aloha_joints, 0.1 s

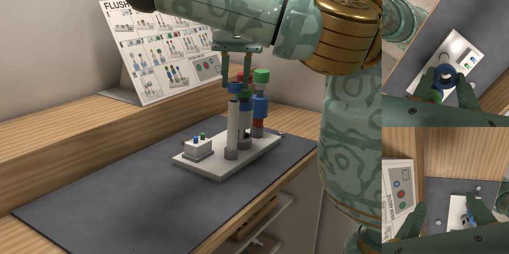R joints 124 20 -115 70 152 -105 138, 560 -147 299, -1 0 -100, -88 -47 1, 68. L joints 111 35 -97 122 141 -111 -113, 356 132 222, -8 10 -99, 82 58 0, 36. Torso joints 353. Base. Camera -264 810 483, 70 -61 -38, -66 -75 1
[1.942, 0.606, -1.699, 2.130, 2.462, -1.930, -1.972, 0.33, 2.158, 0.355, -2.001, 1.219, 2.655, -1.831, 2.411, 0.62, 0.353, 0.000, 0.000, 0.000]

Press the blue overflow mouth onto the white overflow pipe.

[1.925, 0.592, -1.705, 2.124, 2.435, -1.925, -1.966, 0.00, 2.158, 0.354, -2.001, 1.219, 2.655, -1.831, 2.411, 0.62, 0.353, 0.000, 0.000, 0.000]
